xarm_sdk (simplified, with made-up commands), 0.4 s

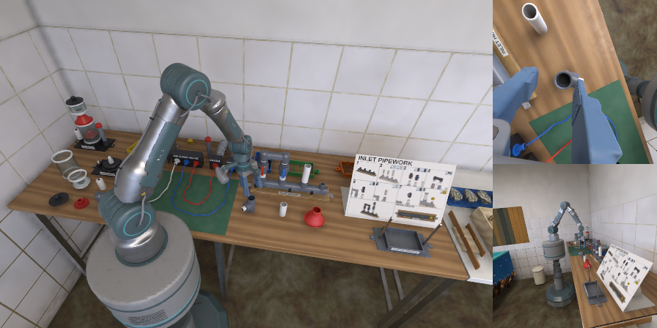R 252 -417 141, -20 -9 -98, -46 89 1, 60. Base. Camera -513 -248 1031, 72 -15 -68, -20 -98 1
arm.set_servo_cartesian([252.2, -417.1, 140.5, 179.2, -12.5, -152.4])
arm.set_gripper_position(566)
base.move(0.0, 0.0, 0.0)

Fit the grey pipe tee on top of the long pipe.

arm.set_servo_cartesian([250.8, -416.5, 126.8, 179.3, -12.1, -151.5])
base.move(0.0, 0.2, 0.0)
